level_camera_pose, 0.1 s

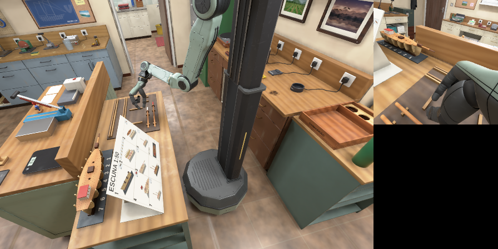R -357 672 925, 19 90 -39, -90 0 -44, 5, tips 20 39 148, 21 74 150, 8 53 90, -14 48 79. Base. Camera 796, -5 68 73, 100 7 0
R411668481519590461410500456005t500500500i500500500m500500500r500500500 B500500500

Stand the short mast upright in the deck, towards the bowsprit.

R414671485513586451404499473005m499500500r500500499
